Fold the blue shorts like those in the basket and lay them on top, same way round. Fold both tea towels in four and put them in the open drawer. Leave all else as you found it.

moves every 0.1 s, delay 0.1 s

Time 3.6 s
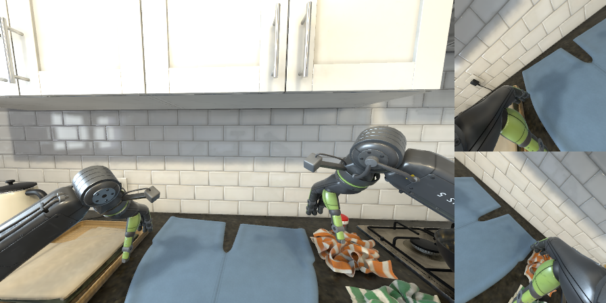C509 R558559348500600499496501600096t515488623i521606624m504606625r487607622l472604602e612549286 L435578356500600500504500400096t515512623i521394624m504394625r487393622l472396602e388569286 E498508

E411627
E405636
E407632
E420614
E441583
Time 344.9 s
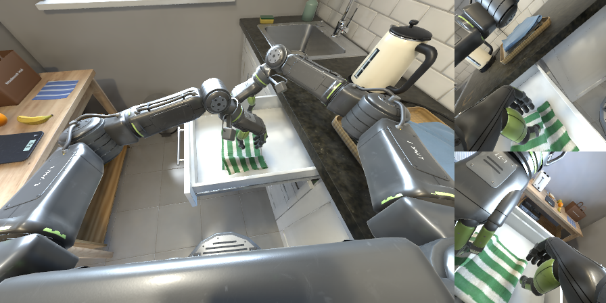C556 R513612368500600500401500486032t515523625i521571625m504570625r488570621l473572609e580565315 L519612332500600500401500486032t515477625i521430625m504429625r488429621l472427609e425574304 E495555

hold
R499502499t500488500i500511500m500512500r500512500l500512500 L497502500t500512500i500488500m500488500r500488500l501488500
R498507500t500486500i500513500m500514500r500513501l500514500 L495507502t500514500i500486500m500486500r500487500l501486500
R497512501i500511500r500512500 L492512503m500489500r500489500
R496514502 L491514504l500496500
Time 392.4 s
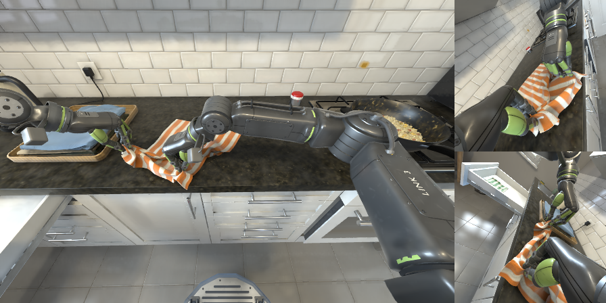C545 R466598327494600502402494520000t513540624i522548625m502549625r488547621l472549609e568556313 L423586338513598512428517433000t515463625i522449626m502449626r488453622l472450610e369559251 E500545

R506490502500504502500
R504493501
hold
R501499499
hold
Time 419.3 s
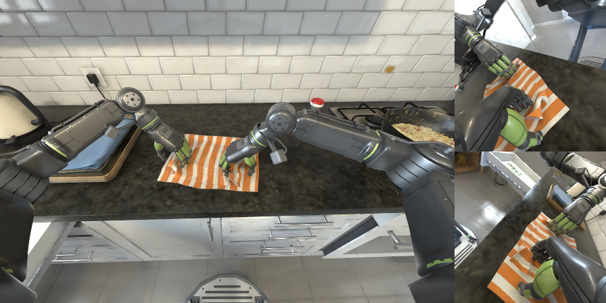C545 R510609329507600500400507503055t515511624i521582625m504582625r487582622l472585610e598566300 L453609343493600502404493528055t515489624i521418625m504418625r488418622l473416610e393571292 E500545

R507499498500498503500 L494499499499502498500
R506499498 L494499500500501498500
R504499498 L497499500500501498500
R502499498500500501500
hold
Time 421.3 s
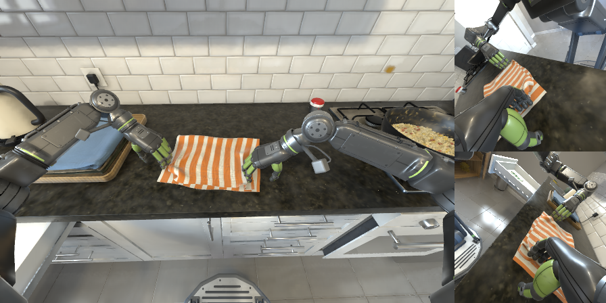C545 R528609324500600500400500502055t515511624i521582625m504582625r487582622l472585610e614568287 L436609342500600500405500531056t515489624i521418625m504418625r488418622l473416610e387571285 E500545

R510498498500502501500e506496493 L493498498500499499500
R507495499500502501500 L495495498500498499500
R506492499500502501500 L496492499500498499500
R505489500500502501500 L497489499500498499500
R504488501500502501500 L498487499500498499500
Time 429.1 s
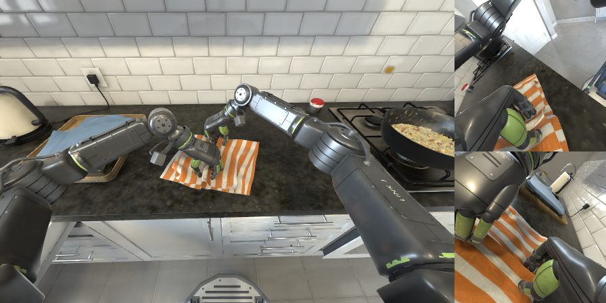C545 R489611369499600500400499507022t515515624i521551626m504552626r487548622l472559610e561566313 L486611330502600500400502507026t514486624i521445625m504444625r488448622l472438610e398575295 E500545

Rt501519498i499494498m500497498l501491499 Li500505500m500505500l500506500
Rt502532493i498489495m501495496 Li500505500m500505500
Rt503541487i497483492m501492495 Lt501493501i500502500m500501500l500506500
Rt503533487i498484491m501491496l500499500 Lt502479498i499506498m500503499l500506500
Lt503466492i499512494m500506496
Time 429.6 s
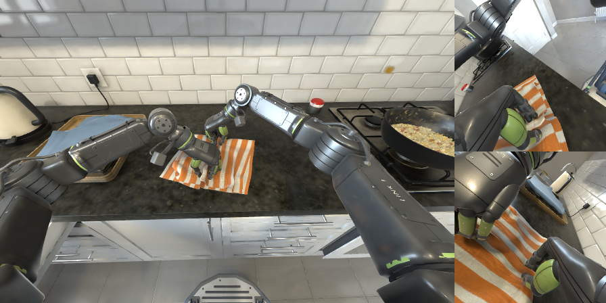C545 R489611369499600500400499507001t516530623i520545624m505546623r487547622l473549609e561566313 L485611330501600500400501507018t514485624i521452625m504452625r488453622l472446609e398575295 E500545

Rt503532487 Lt504459486i498518491m501511495
Rt503532487m502493497 Li499518491m501510496
hold
R501502500 Lt502469487
Lt502468486
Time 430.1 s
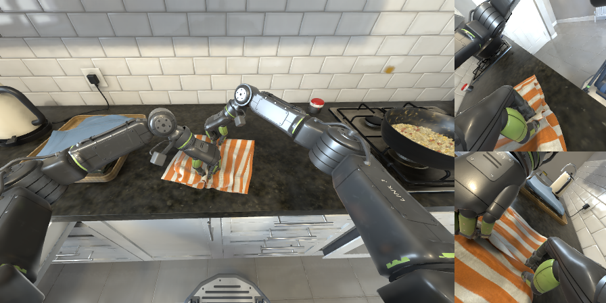C545 R489611369499600500400499507000t517532623i521547624m503545624r487547622l472549609e561566313 L485611330501600500400501507000t517469623i521454624m504455625r488453622l472451609e398575295 E500545

hold
Lt502467486
hold
hold
hold
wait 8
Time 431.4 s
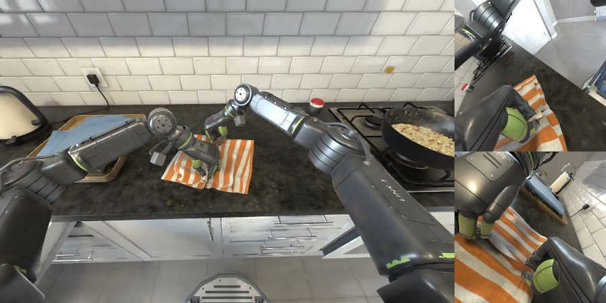C545 R488611369499600500400499507000t517532623i521547624m503546625r487547622l472549609e561566313 L485611330501600501400501507000t517469623i521454624m505454625r488453622l472451609e398575295 E500545

hold
Rm502491495
hold
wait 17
R502495500500501500500 L501496498
R502488499500502500500 L501489498499502500500
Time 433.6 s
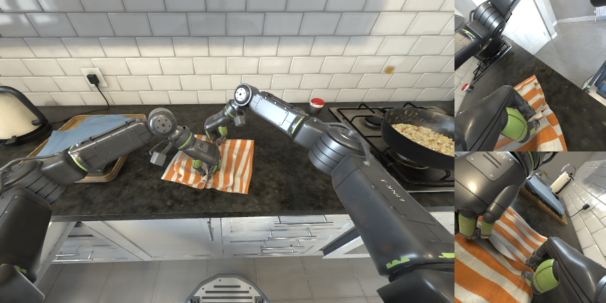C545 R488611369499600500400499507000t517533623i521547625m503545625r487547622l472549609e561566313 L485611330501600500400501507000t517469623i521454624m505454625r488453622l472451609e398575295 E500545

R501482499500502500500 L501483498
R501480498500502500500 L501480498500502500500
R501479497500501501500 L500479498
R501477498500501501500 L500479499500501499500
R501477498500501502500 L501478499500501498500
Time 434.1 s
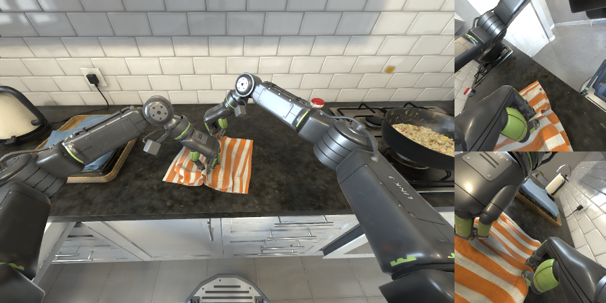C546 R489602369498600500401498510000t517534623i521548625m503546625r487547622l472549609e562562313 L485602329502600500401502510000t517468623i521453624m505454625r488453622l472451609e399571296 E500545

R501475498500500503500t502529487 L501475499500500498500
R502473498501499503500 L501474498500499498500
R501473498501499503500 L501473498500499497500
R501472497500500503500e500486500 L501473497499500497500e500496501
R501472497500500503500 L500472497499500497500e500488502
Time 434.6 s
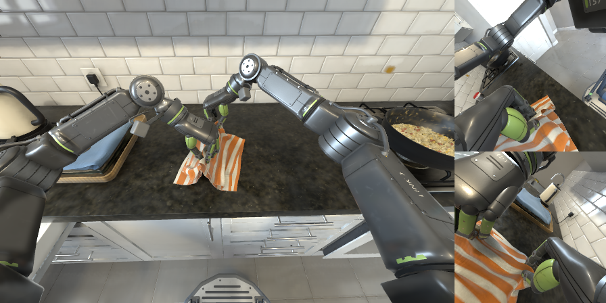C546 R489588368493600501401493510000t517534623i521549625m503546625r487547622l472549609e563557313 L485588329507600499401507510000t517468623i521453624m505454625r488453622l472451609e399567297 E500545

R501472497500499503500 L501472497500499497500
R501472497500499502500 L501472498500499497500
R501471497500500502500 L500472497
R501473496500500502500 L500473496500500498500
R501474496501499502500 L501474496500499498500
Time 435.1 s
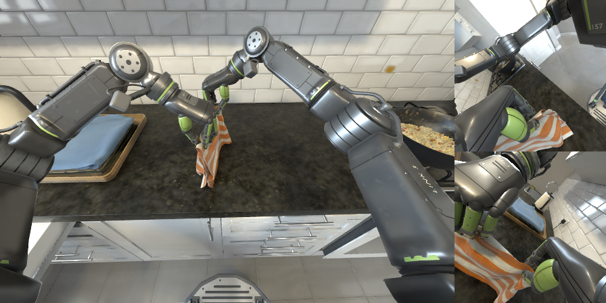C546 R489571367488599501401488509000t517534623i521549625m503545625r487547622l472549609e563548313 L485571328512599499401512509000t517468623i521453624m505454625r488453622l472451609e399559298 E500545

R501476496501499502500 L502476496500499498500
R501478495500500502500 L501478495500500498500
R500479495500500502500 L501479495
R500480495e498488498 L501480496500500499500
R501481495500499502500e499488498 L501481495500499498500
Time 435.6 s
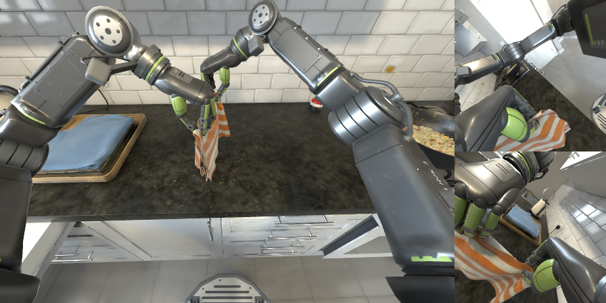C546 R488559366485599501402485508000t517534623i521549625m503545625r487547622l472549609e563543312 L486560326515599499402516508000t517468623i521453625m505454625r488453622l472451609e401554299 E500545

R502482495 L501482495
R501484495500500501500 L501484496500500499500
R501490497 L501491497
hold
hold
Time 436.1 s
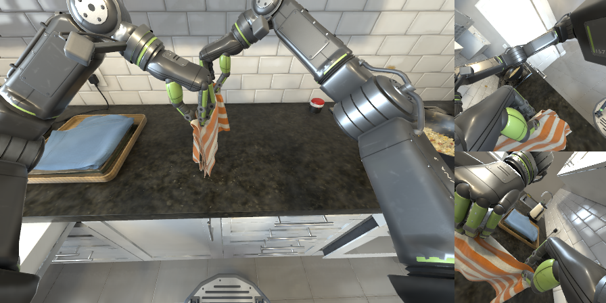C546 R488553365483599501402483507000t517534623i521549625m503545625r487547622l472549609e563540311 L486554325517598499402517508000t517468623i521453625m505454625r488453622l472451609e401552299 E500545

R500499498
hold
hold
hold
hold
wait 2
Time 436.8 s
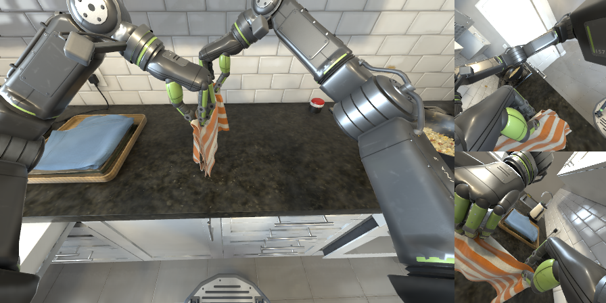C546 R488553364483599501402483507000t517534623i521549625m503545625r487547622l472549609e563540311 L486554325517598499402517508000t517468623i521453625m505454625r488453622l472451609e401552299 E500545

hold
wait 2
L501498499
R503498499 L503497499500499500500
R508495499500499499500 L509494498
R514491498500498499500 L516491498500498499500e509491505
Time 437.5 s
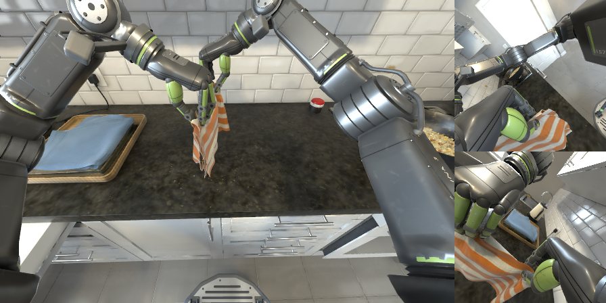C546 R489553365483599501402483507000t517534623i521549625m503545625r487547622l472549609e563540311 L486553325517598499402518507000t517468623i521453625m505454625r488453622l472451609e401552299 E500545

R518488497500497498500 L521489498500498499500
R520487498500497497500 L523488498500497499500
R519487498500497497500 L523488498500497498500
R518488498500498498500 L521488498500497498500
R515489498500498498500 L519489498
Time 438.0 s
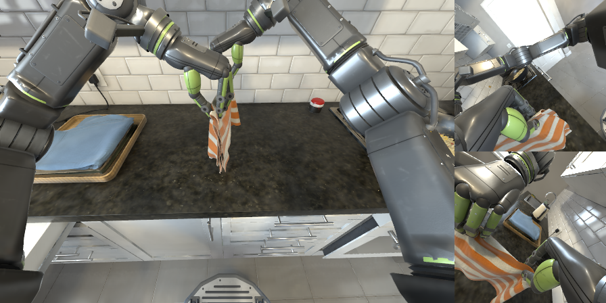C546 R497548364487599500401487503000t517534623i521549625m503545625r487547622l472549609e563535310 L497548325520598499402520503000t517468623i521453625m505454625r488453622l472451609e407547303 E500545

R512492498500498498500 L515492498500499499500
L507496499
hold
R500499499
hold
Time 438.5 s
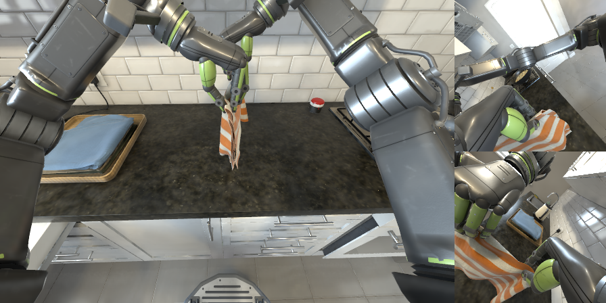C546 R502545364489599500401489500000t517534623i521549625m503545625r487547622l472549609e563533309 L503545325521598499402521501000t517468623i521453625m505454625r488453622l472451609e412544304 E500545

hold
hold
hold
R500499498
hold
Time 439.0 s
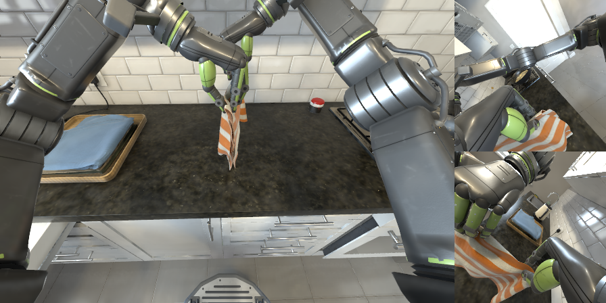C546 R503544364489599500401489500000t517534623i521549625m503545625r487547622l472549609e563533309 L503545325521598499402521501000t517468623i521453625m505454625r488453622l472451609e412544304 E500545

hold
R501499498
hold
hold
hold
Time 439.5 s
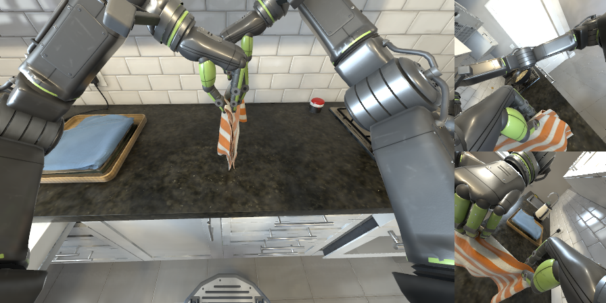C546 R503544364489599500401489500000t517534623i521549625m503545625r487547622l472549609e563533309 L503545325521598499402521501000t517468623i521453625m505454625r488453622l472451609e412544304 E500545

B500500502
B500502509
R500499498 B500505520
B500508532
B499511543
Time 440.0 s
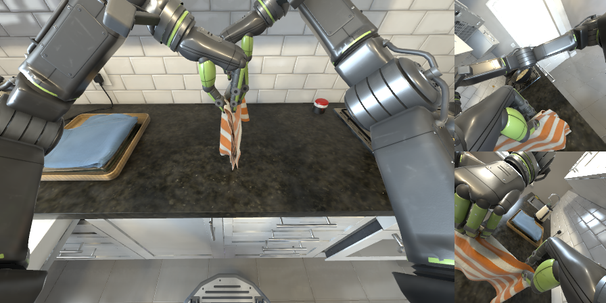C546 R502544364489599500401489500000t517534623i521549625m503545625r487547622l472549609e562533309 L503545325521598499402521501000t517468623i521453625m505454625r488453622l472451609e411544304 E500545

B499513552
B499515560
B499517568
B498518573
B498519575
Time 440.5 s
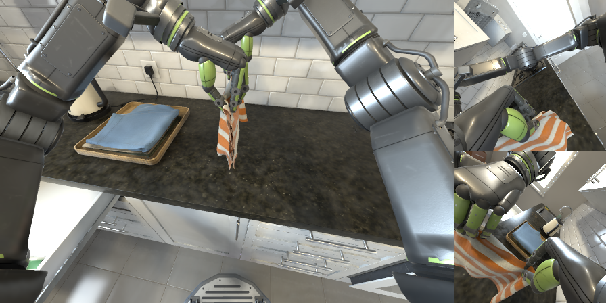C546 R502544364489599500401489500000t517534623i521549625m503545625r487547622l472549609e563533309 L503545325521598499402521501000t518468623i521453625m505454625r488453622l472451609e411544304 E500545

B499519575
B499518575
B498518574
B498516567
B499515561
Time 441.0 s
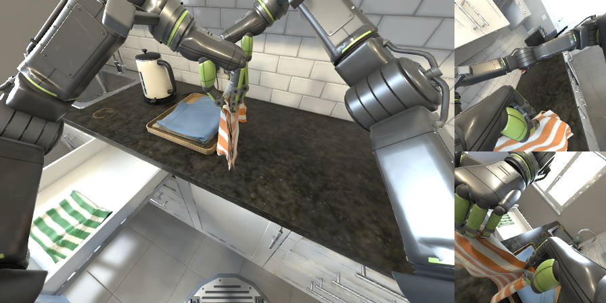C546 R502544364489599500401489500000t517534623i521549625m503545625r487547622l472549609e564533309 L503545324521598499402521501000t518468623i521453625m505454625r488453622l472451609e412544304 E500545

B499513553
B499511545
B500508534
B500506523
B500503510
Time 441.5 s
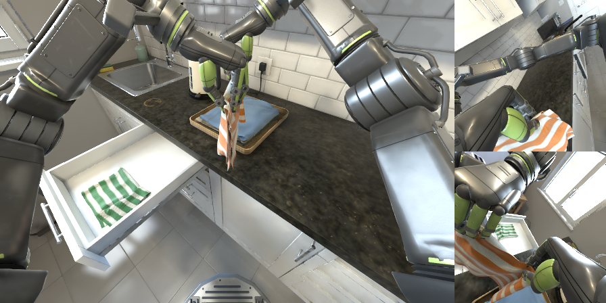C546 R503544364490599500401490500000t517534623i521549625m503545625r487547622l472549609e564533310 L503545325521598499402521501000t518468623i521453625m505454625r488453622l472451609e412544305 E500545

B501501506
B503501512
B506503524
B509505536
B511506547
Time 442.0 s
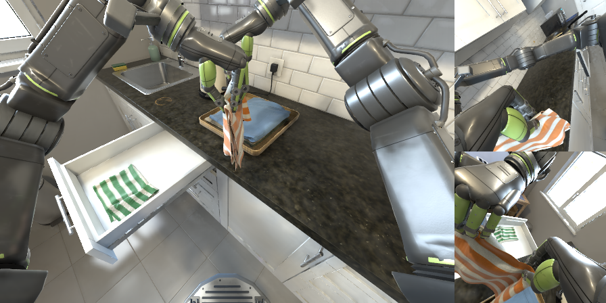C545 R502544364489599500401489500000t517534623i521549625m503545625r487547622l472549609e562533310 L503545325521598500402521501000t518468623i521453625m505454625r488453622l472451609e411545305 E500545

B513508555
B515509562
B516510569
B516510574
B517511576
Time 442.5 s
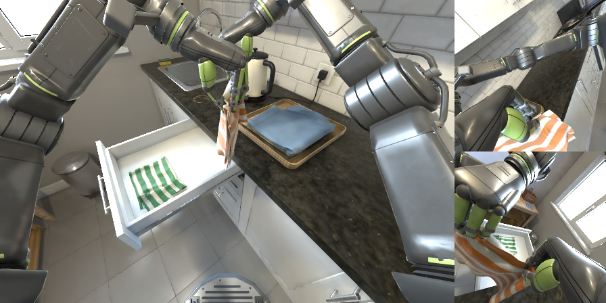C546 R502545364489599500401489500000t517534623i521549625m503545625r487547622l472549609e563533309 L503545325521598499402521501000t518468623i521453625m505454625r488453622l472451609e411545304 E500545

B518511577
B518511577
B516510573
B515510568
B514508560
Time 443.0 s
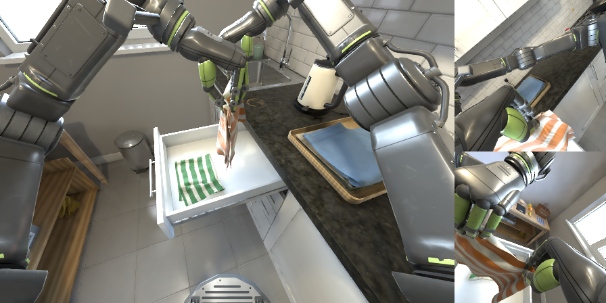C546 R502545364489599500401489500000t517534623i521549625m503545625r487547622l472549609e561533311 L503545324521598499402521501000t518468623i521453624m505454625r488453622l472451609e409544302 E500545

B512507552
B510506544
B508505533
B506503522
B502501510
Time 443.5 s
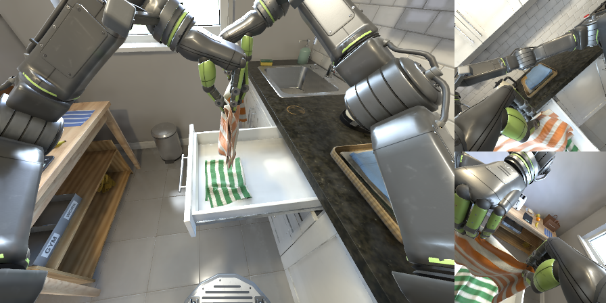C546 R503544364490599500401490500000t517534623i521549625m503545625r487547622l472549609e563533310 L503545324521598499402521501000t518468623i521453624m505454625r488453622l472451609e411544304 E500545

hold
hold
hold
hold
hold
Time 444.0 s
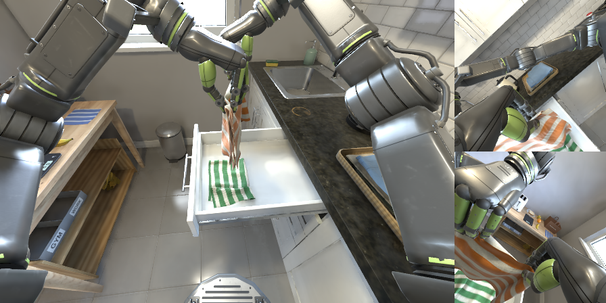C545 R502544364489599500401489500000t517534623i521549625m503545625r487547622l472549609e563533310 L503545324521598500402521501000t518468623i521453624m505454625r488453622l472451609e411544305 E500545

hold
hold
hold
hold
hold
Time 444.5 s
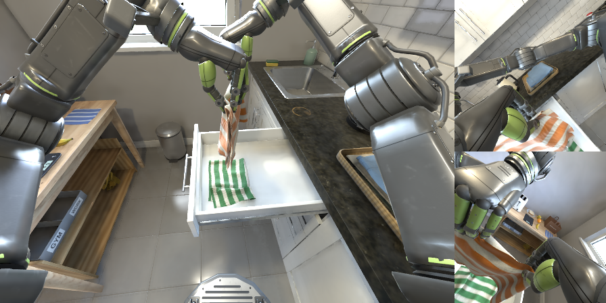C546 R502544364489599500401489500000t517534623i521549625m503545625r487547622l472549609e563533309 L503545325521598499402521501000t518468623i521453624m505454625r488453622l472451609e412544304 E500545

hold
hold
hold
E497503
E481516
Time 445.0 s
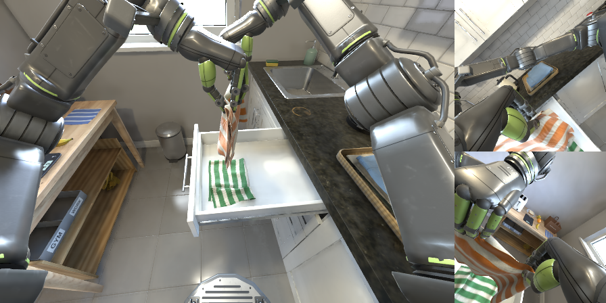C546 R503544364489599500401489500000t517534623i521549625m503545625r487547622l472549609e563533309 L503545325521598499402521501000t518468623i521453624m505454625r488453622l472451609e412544304 E500545

E461533
E450542
E460534
hold
hold
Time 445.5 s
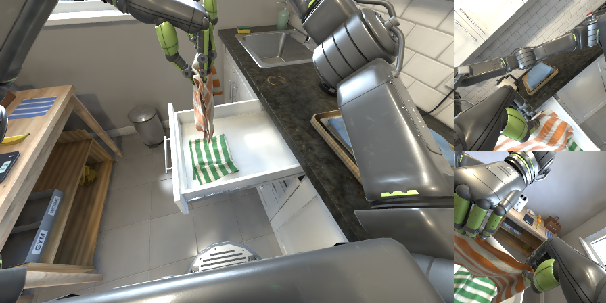C554 R479542364489599498402489483000t517534623i521549625m503545625r487547622l472549609e548530321 L486542325521598503404521484000t518468623i521453624m505454625r488453622l472451609e400542289 E490553

hold
hold
hold
hold
hold
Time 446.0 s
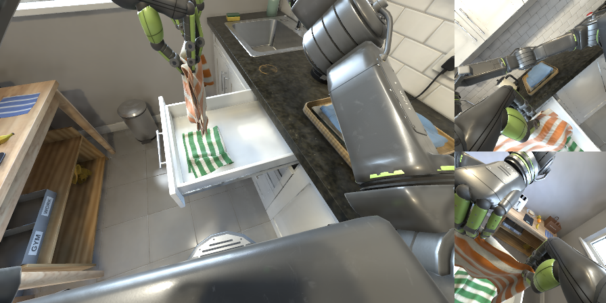C556 R475541364489599498403489480000t517534623i521549625m503545625r487547622l472549609e545529323 L483541325521598504404521481000t518468623i521453624m505454625r488453622l472451609e398541286 E488555

hold
hold
hold
hold
hold
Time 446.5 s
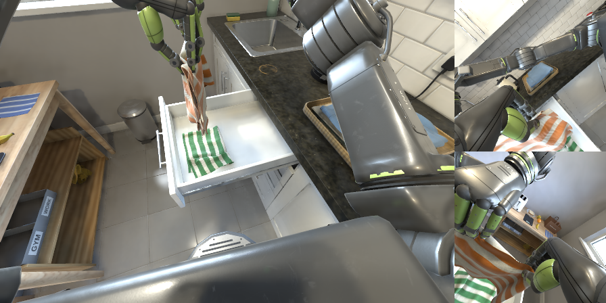C556 R475541364489599498403489480000t517534623i521549625m503545625r487547622l472549609e545530323 L483541325521598504404521481000t518468623i521453624m505454625r488453622l472451609e398541286 E488555

hold
hold
hold
hold
hold
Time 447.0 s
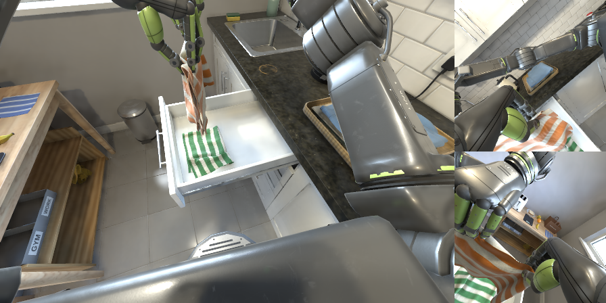C556 R475541364489599498403489480000t517534623i521549625m503545625r487547622l472549609e545529323 L483541325521598504404521481000t518468623i521453624m505454625r488453622l472451609e398541286 E488555

hold
hold
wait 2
R507500501 L508500502
R514501504500499499500 L516501506500499500500
R518502506500499498500 L520502507
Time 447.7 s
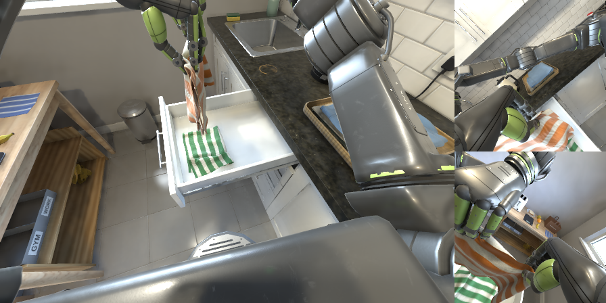C556 R477541364490599498403490480000t517534623i521549625m503545625r487547622l472549609e546530323 L485542326521598504404521481000t518468623i521453624m505454625r488453622l472451609e399541287 E488555

R517502506501499498500 L520502507500498500500
R516503506501498499500 L519502507501498499500
R516504505500498498500 L518503507
R517505506500499498500 L518505507500499499500
R518505506501499498500 L520506507500498499500
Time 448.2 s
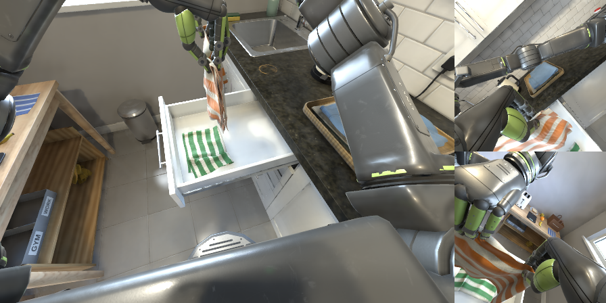C556 R486544369493600498403493477000t517534623i521549625m503545625r487547622l472549609e548530323 L497544331522597505405522478000t518468623i521453624m505454625r488453622l472451609e408541293 E488555

R518507507501499498500 L521507507
R519508507501498498500 L520507508501498500500
R519509506500498498500 L520508508501498499500e513499506
R519509506500498498500 L521509508501498499500
R519511507501498498500 L521510508500498499500
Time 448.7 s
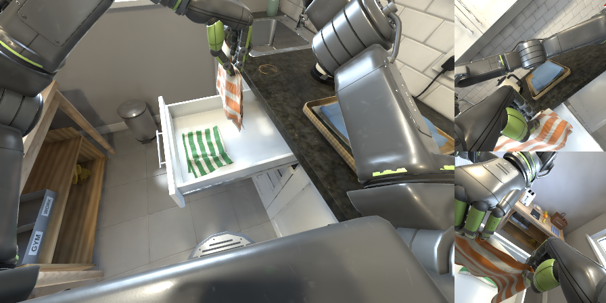C556 R496548373496600499404496474000t517534623i521549625m503545625r487547622l472549609e550531323 L507549336522597506406523475000t518468623i521453624m505454625r488453622l472451609e414541295 E488555

R519512507501499497500 L521511508500498499500
R519513507501499497500 L520512508501498499500
R519513506501499497500 L519513507501498499500
R519516506501499497500 L519516507501499498500
R518518506501500497500 L519518507501500498500
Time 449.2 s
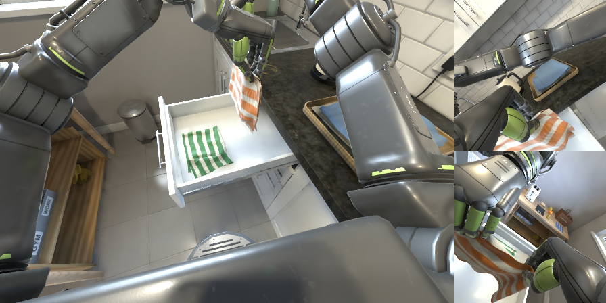C556 R508557379502600501404502471000t517535623i521549625m503545625r487547622l472549609e553534324 L519557341524597507407525472000t518468623i521453624m505454625r488453622l472451609e423544300 E488555

R517521506501500497500 L518520508501500498500
R517522506501500497500 L517522507501500498500
R516523506501500497500 L516524506501500498500
R515524505501500497500 L514524506501500498500e509514502
R514524504501500497500 L514524505501500498500
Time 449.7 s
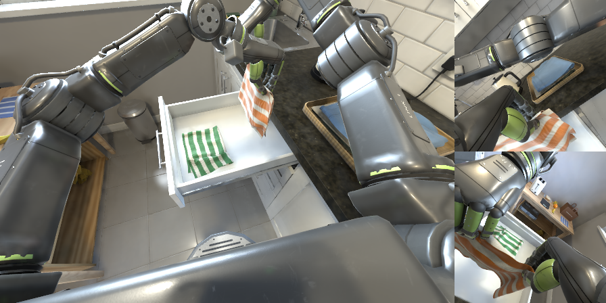C556 R516568383506600502404507472000t517535623i521549625m503545625r487547622l472549609e556539325 L528569345527596508408528473000t518468623i521453624m505454625r488453622l472451609e429551301 E488555

R514523503501500497500e508509500 L513523504501499498500
R513522502501500497500e508508500 L513522503501499497500
R512520502501500497500 L512520503501500497500
R510520502501500498500 L511520502501500497500
R510520501501500498500 L510520502501500497500e505511499
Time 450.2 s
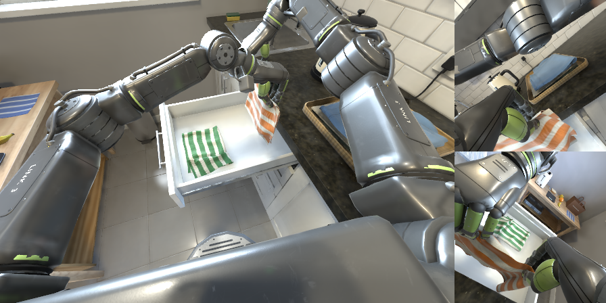C556 R524581386512599503405512472000t517535623i521549625m503545625r487547622l472549609e561544325 L536581348531595510409533473000t518468623i521453624m505454625r488453622l472451609e434559302 E488555

R510519501501500497500 L509519502501500497500e505505500
R509518501501500497500 L508518502501500497500e504503500
R507516501501500498500 L508517501501500497500e505504500
R507516500501500498500 L507516501501500497500e505503500
R507516500501500498500 L506516501501500497500e505504500
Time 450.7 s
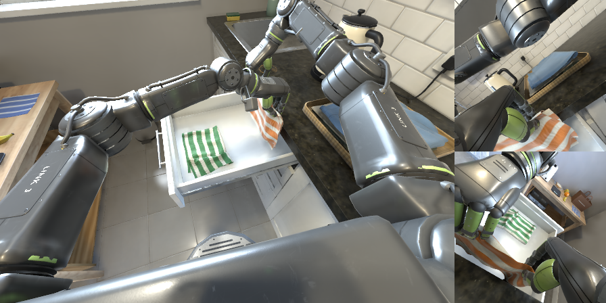C556 R530593388516599505406517472000t517535623i521549625m503545625r487547622l472549609e565550325 L542593350537592511411539474000t518468623i521453624m505454625r488453622l472451609e437562302 E488555

R507516500501500498500 L506516501e506508499
R506516500501500498500 L506516501500500498500e507513498
R505513500501500498500 L505513500501500497500
R502507499 L502508499
R500502498500500499500
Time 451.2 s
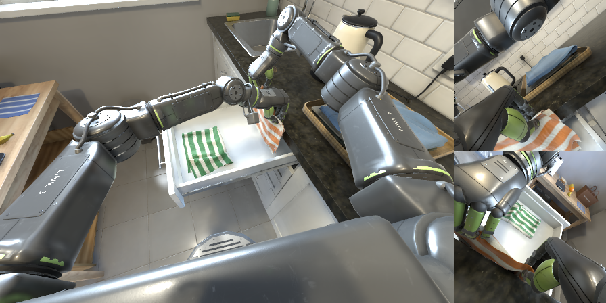C556 R533601389519598506406520472000t517535623i521549625m503545625r487547622l472549609e565554325 L545602351541591512413542475000t518468623i521453624m505454625r488453622l472451609e439567301 E488555

hold
hold
hold
R499498498
R498498498 L499498499
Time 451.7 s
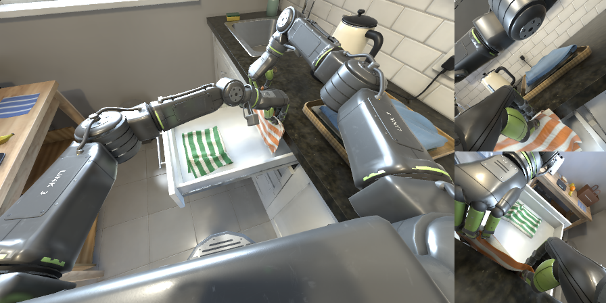C556 R533601389520598506406521472000t517535623i521549625m503545625r487547622l472549609e565554325 L545602351540591512413542475000t518468623i521453624m505454625r488453622l472451609e439567302 E488555

R497497498 L498498498
hold
R499498497
hold
hold
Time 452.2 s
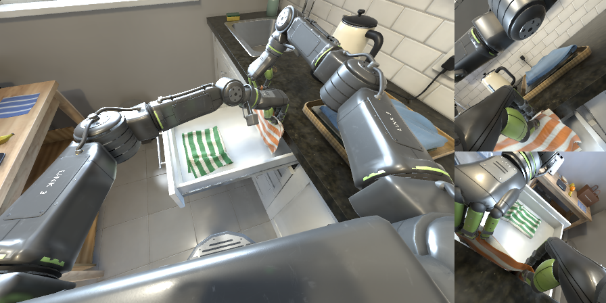C556 R533601389520598506406521472000t517535623i521549625m503545625r487547622l472549609e565554325 L545601351540591512413542475000t518468623i521453624m505454625r488453622l472451609e439567302 E488555

hold
hold
hold
hold
hold
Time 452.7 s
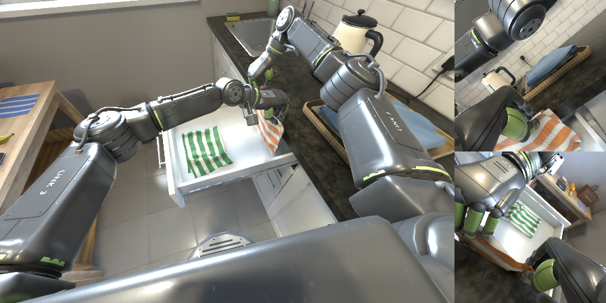C556 R533601389520598506406521472000t517535623i521549625m503545625r487547622l472549609e565554325 L545601351540591512413542475000t518468623i521453624m505454625r488453622l472451609e439567302 E488555

hold
hold
hold
hold
hold
hold
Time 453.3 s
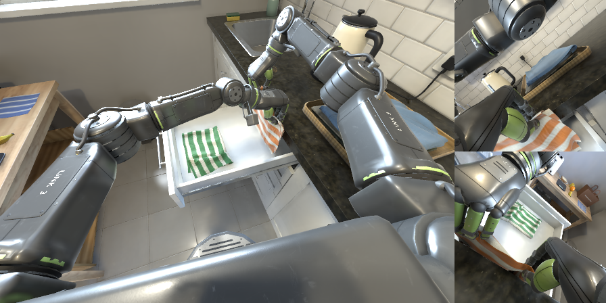C556 R533601389520598506406521472000t517535623i521549625m503545625r487547622l472549609e565554325 L545601351540591512413542475000t518468623i521453624m505454625r488453622l472451609e439567302 E488555

hold
R498503498 L498503499
R497508498500500499500 L497508499500500499500
R496510498 L496509499
R495509498501500499500 L495509499500500499500
R495508497501500499500 L495508498
